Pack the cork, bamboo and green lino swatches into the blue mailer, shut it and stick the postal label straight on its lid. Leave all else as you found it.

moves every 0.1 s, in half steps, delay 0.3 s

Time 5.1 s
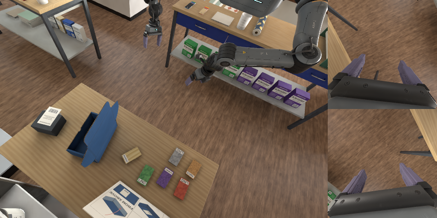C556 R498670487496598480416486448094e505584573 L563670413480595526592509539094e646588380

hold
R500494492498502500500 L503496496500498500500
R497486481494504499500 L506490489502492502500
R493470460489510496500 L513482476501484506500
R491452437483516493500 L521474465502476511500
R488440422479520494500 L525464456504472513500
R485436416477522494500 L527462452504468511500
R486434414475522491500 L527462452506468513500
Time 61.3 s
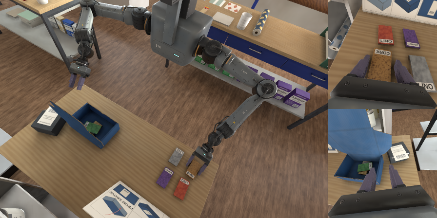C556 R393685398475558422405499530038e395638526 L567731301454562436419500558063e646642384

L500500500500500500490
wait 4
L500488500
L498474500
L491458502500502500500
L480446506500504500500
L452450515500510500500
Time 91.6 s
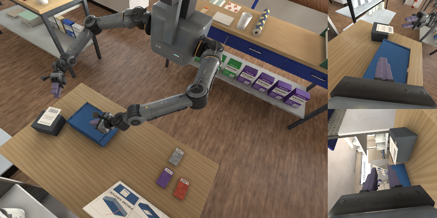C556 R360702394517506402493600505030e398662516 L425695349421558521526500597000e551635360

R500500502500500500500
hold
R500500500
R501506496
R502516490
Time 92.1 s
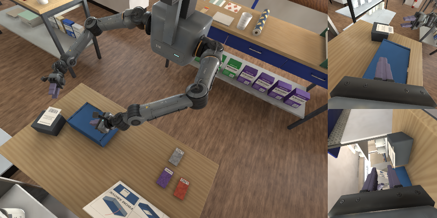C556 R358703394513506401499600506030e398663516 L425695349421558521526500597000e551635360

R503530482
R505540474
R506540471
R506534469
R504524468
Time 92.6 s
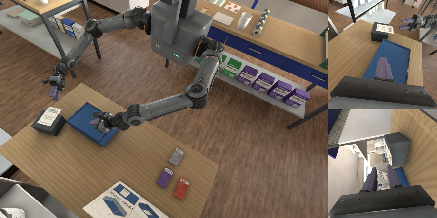C556 R358707391513506401499600506030e399665513 L425695349421558521526500597000e551635360

R504512468
R504504468
R504502470
R502502478
R500502488
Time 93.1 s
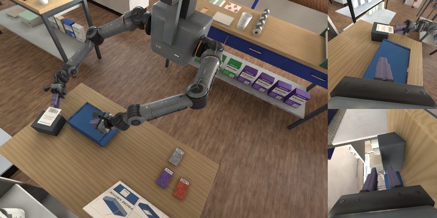C556 R359714383513506401499600506030e401671502 L425695349421558521526500597000e551635360

R501500496
hold
R500500500
R500500500500500500470
hold
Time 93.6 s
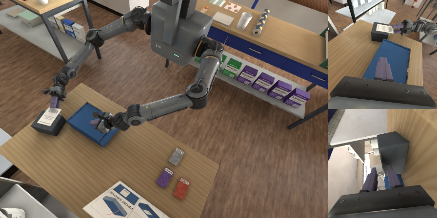C556 R360714378513506401499600506030e402672498 L425695349421558521526500597000e551635360

R500500500
hold
hold
hold
hold
hold
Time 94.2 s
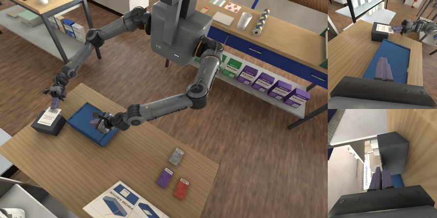C556 R360714378513506401499600506008e402672498 L425695349421558521526500597000e551635360

R500492500
R500484502
R500470502
R501458506
R511454506500502500500
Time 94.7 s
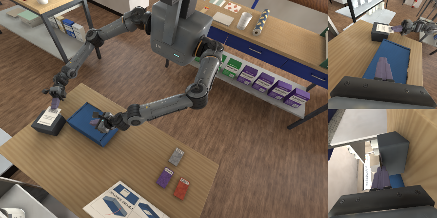C556 R360714378513506401499600506000e402672498 L425695349421558521526500597000e551635360

R526460503500504500500
R549474497502508500500
R572484495502510500500
R591492495502512500500e497488536
R599498494502514500500e499492528
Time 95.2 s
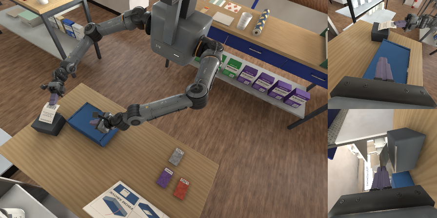C556 R362703379511506401499600506000e399666506 L425695349421558521526500597000e551635360

R603500493502514500500
R603500491502514500500
R603498491502516498500
R603500491502516498500
R599500492502514500500
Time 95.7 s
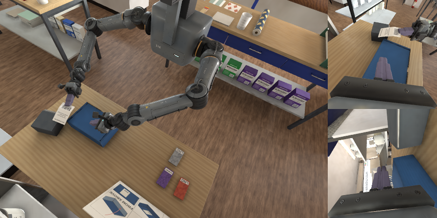C556 R387701377499508400499600508000e399664515 L425695349421558521526500597000e551635360

R591500493502512500500
R568500495500510500500e511526476
R543500496500506500500e508516481
R519500497
R504500501
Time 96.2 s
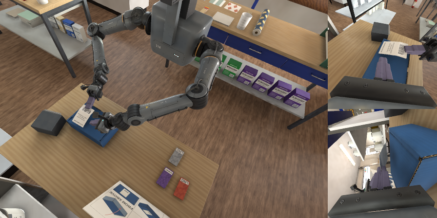C556 R414701375485511402501599511000e402672512 L425695349421558521526500597000e551635360

hold
hold
R505510497 L491502504
R509520496 L480506510
R509524498500502500500 L462514519
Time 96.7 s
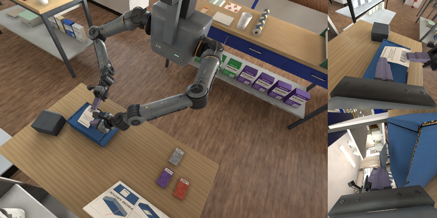C556 R420701374482511402501599511000e403674510 L425695349421558521526500597000e551635360

R504524501 L448520527
R500524502 L443524530
R498520502 L444528526
R500514500 L461538515
R500510500 L477544504500500500500
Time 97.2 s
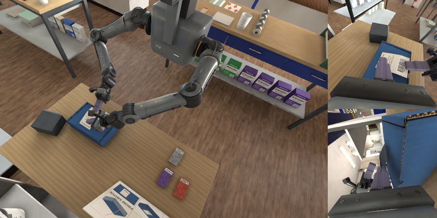C556 R422706373482511402501599511000e404677508 L418698353421558521526500597000e543637363

L491544496
L494536497
L498526498
L498516500
L502512498500500500500
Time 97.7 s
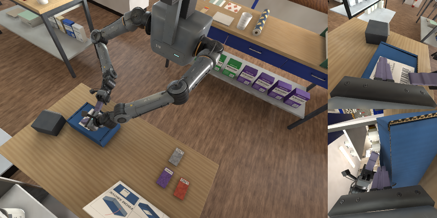C556 R422710374482511402501599511000e405679508 L408708357421558521526500596000e532645371

R500502500
L504512503
hold
R500500500502500500514
hold
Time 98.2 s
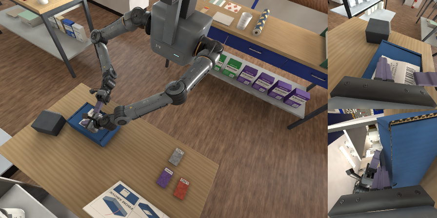C556 R421709374482510402502599510000e405679508 L408711356420557522526500596000e531647372

R500498500500500502500 L504514503
R500498500
R502496500
hold
R502496502
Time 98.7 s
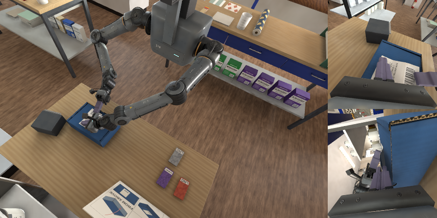C556 R421709374482510402502599510012e405679508 L407711356420556522526500596000e531648373

R502496502
R503496505
R513498519
R522498533
R526494535504500499500
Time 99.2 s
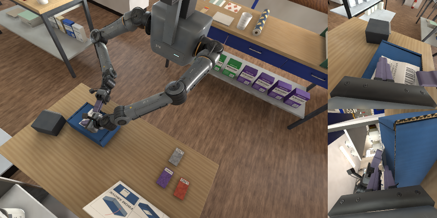C556 R421708373482510402501599510014e405678508 L407711356420556522526500596000e530648373

R521488528509500498500
R505484507517498497500
R488482486525498497500
R470492466527500495500
R454504451525500497500
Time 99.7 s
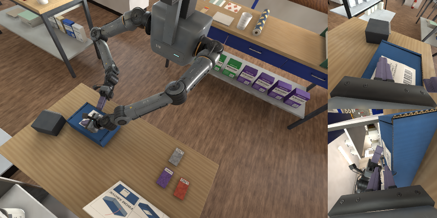C556 R426706380482514403502599514014e404676513 L407711356420556522526500596000e531648373

R450512444523500496500
R453512446521500496500e492480448
R466514463517500497500
R481518480511500498500
R491524492
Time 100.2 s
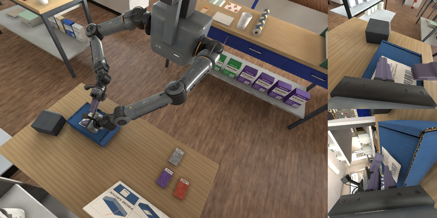C556 R417705370483536408506593535014e400669506 L407711356420556522526500596000e530648373

R498522498
R506514509
R512508521
R522508537
R529508550
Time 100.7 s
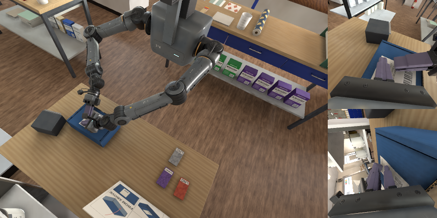C556 R411709364484544411507590543014e400668499 L407711356420556522526500596000e531648373

R531508553
R528506546 L506512503
R521498526 L507502503
R516488503 L510494502
R509480471 L513488494
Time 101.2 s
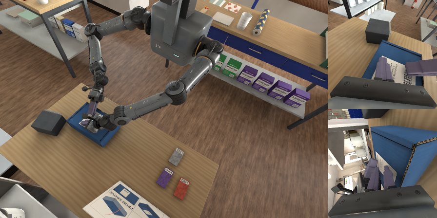C556 R416710372483543411507590543014e399667506 L407711356420556522526500596000e531648373

R502482443 L519486487
R503494431 L524496482
R506508436e511512439 L523508486
R504516456 L515518495
R499520482 L504520501
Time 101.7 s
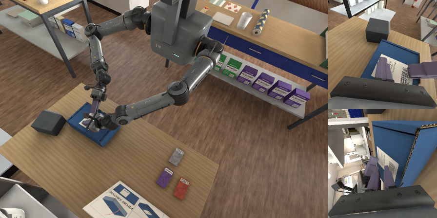C556 R419707369484543411507590543014e400668503 L410709355421557521526500597000e534646370

R501514504
R510506520
R520508536
R528508548
R529508552
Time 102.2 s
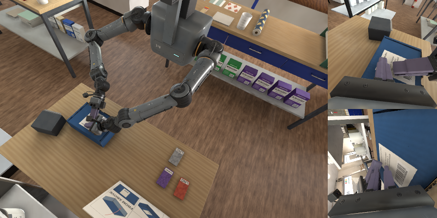C556 R420710359484543411507590542014e402671494 L413711353420557521526500596000e536647369

R528508548
R518508532
hold
R507506507
hold
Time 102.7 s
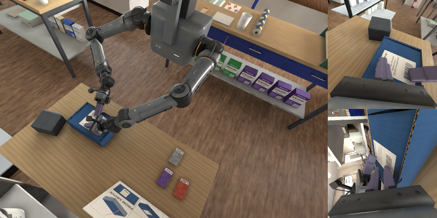C556 R425710369483542411507591542014e401671501 L413711353420557522526500596000e536647369

hold
R506498509 L506500503
R508486514502498498540 L510484502500500498540
R506464520502500498540 L516458499500500498540
R501446527500500500540 L527438495500500500540
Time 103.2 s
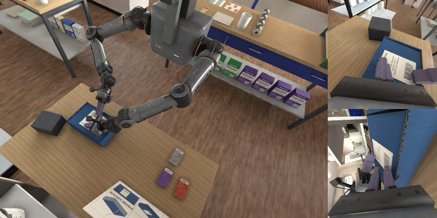C556 R426710371483543411507590542014e401671502 L413711353420557522526500596000e536647369

R495436538500500500540 L544432494500500500540
R494436552502500500540 L553436498500500500540
R494438556500500500540 L543452500500500500540
R493444550500500500540 L526470501500500500540
R493460535500500500540 L512486500500502500540
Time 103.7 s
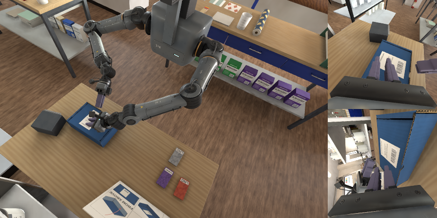C556 R427698379484544412507590543014e398665508 L421697352421557521526500597025e545638362

R496474520500500500540 L504496499502502498533
R500488508500500500540
R500498502500500500528 L500500500500500500500
hold
hold
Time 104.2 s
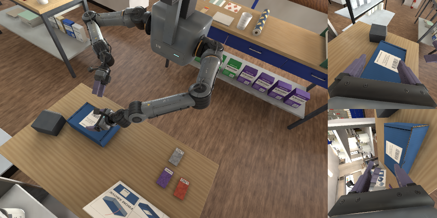C556 R426686389484544412507590543073e396655518 L427691352421558522526500596094e553633359

hold
R500500500
hold
hold
hold
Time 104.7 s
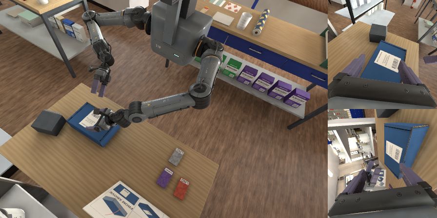C556 R425686389484544412507590543094e396654519 L427691352421557522526500596094e553633359

hold
hold
hold
hold
hold
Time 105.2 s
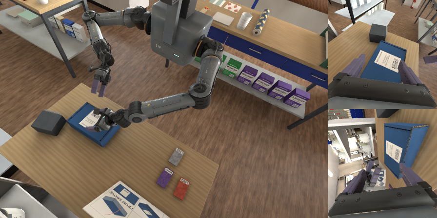C556 R425686389484544412507590543094e396654519 L427691352421557522526500596094e553633359

done
